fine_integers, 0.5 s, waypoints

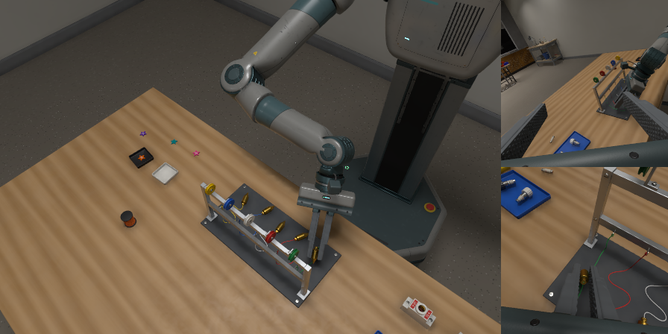R 649 -9 53, 62 22 -76, 34 -94 0, 15. L 538 316 346, 58 -77 -27, -82 -55 -18, 128. Camera 1036 132 927, -47 -39 -79, -59 81 -5
64853,-926,5314,-27977,-4834,-10396,1466,53818,31627,34622,18681,-11746,15603,12800

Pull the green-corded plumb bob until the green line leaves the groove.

64690,-946,3272,-27553,-4894,-11049,0,53829,31643,34614,18680,-11757,15615,12800
